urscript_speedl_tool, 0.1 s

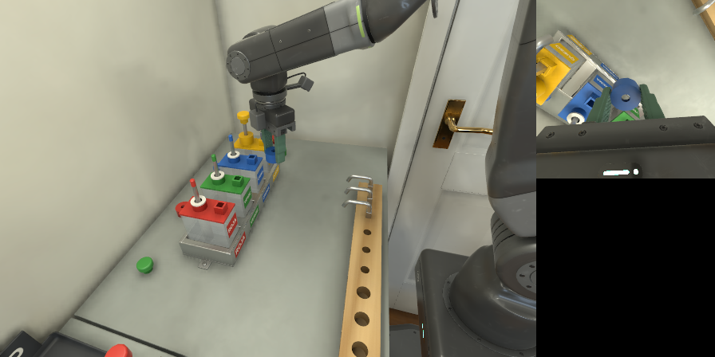R -10 348 553, 1 100 0, 53 0 -85, 40. Base. Camera 516, -4 61 79, 100 7 0

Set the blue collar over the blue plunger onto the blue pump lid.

speedl(in_tool([-0.073, -0.144, -0.149, 0.00, 0.01, -0.42]), a=5)
rq_move(198)
set_base([0.000, 0.000, 0.00])
